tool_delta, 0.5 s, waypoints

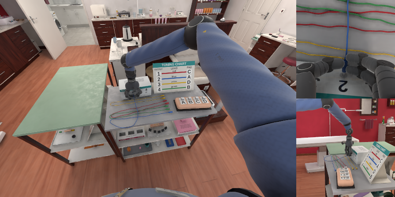R -128 693 692, -1 100 -1, -96 -1 -29, 2, tips 0 -14 159, 15 10 160, -15 11 160. Base. Camera 745, 0 72 70, 100 0 0

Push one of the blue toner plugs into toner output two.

R496499499500500500498t500511493i500491495m500491495 B500500500
